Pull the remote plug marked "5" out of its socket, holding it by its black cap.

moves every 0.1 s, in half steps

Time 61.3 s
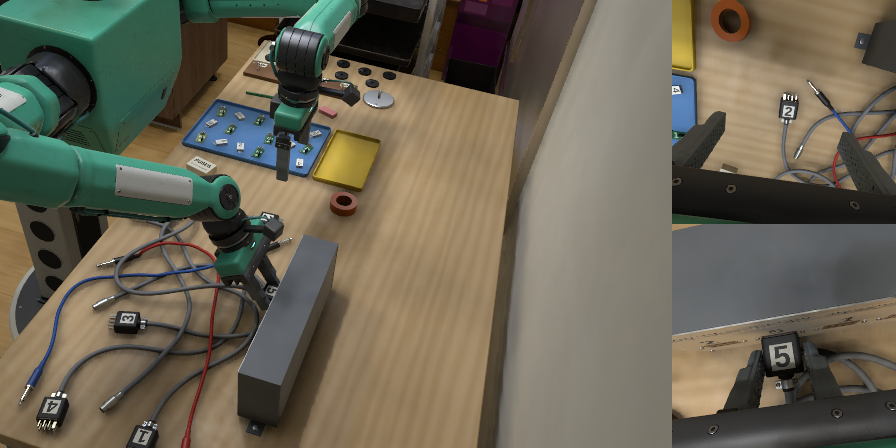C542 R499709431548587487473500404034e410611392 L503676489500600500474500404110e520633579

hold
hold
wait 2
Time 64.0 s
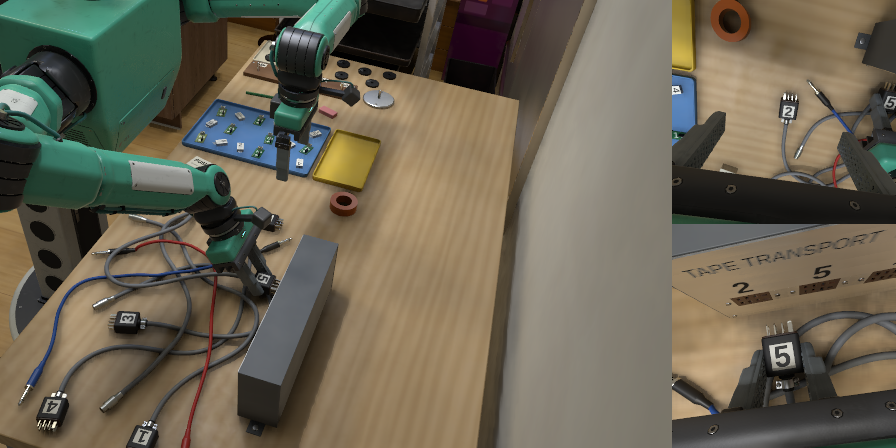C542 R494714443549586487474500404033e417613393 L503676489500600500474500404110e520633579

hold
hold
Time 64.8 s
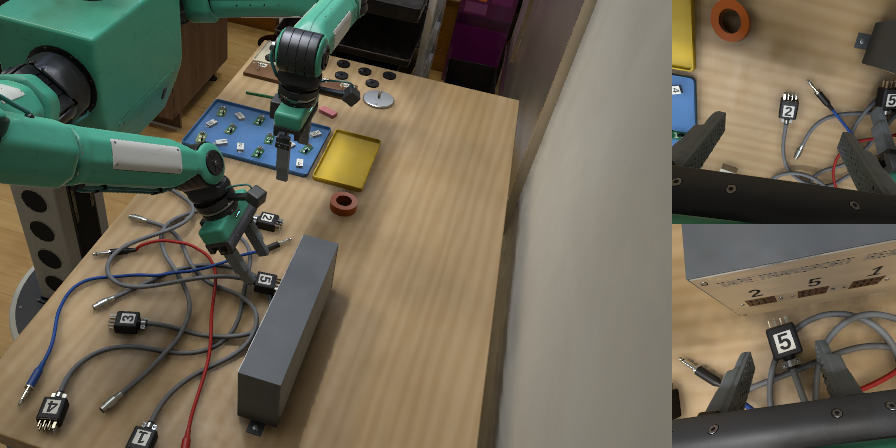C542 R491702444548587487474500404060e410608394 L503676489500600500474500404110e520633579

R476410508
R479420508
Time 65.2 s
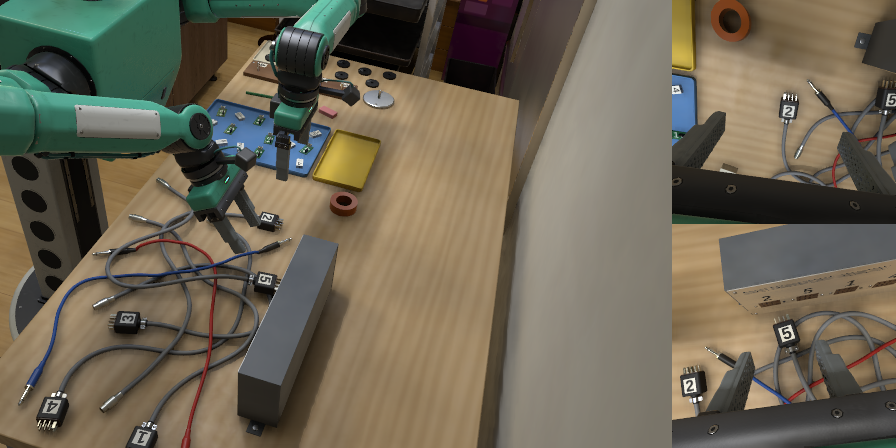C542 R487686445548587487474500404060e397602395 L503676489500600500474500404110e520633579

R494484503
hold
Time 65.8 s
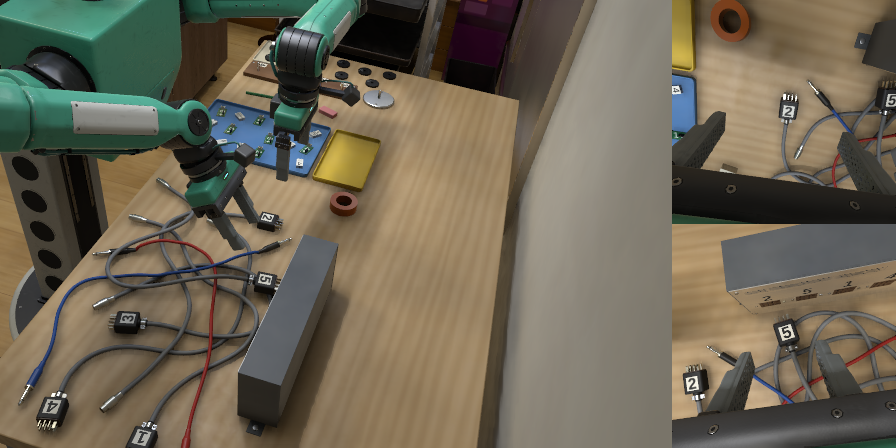C542 R487685445548587487473500404060e396601396 L503676489500600500474500404110e520633579

hold
hold
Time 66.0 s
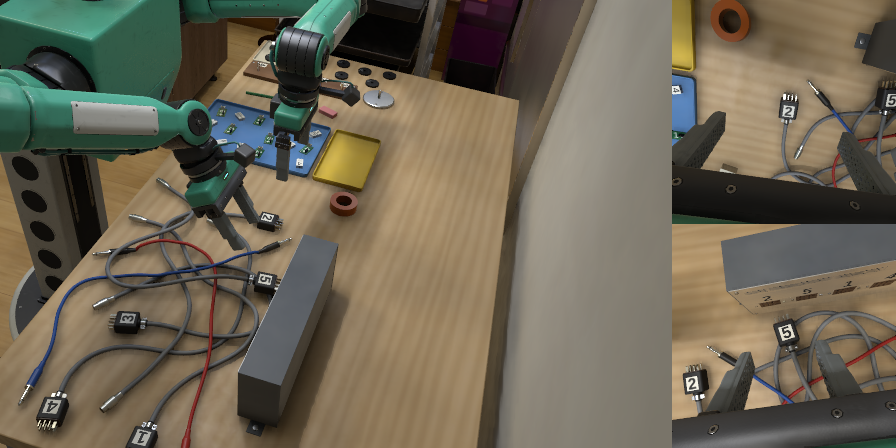C542 R487686445548587487473500404060e396601396 L503676489500600500474500404110e520633579

done
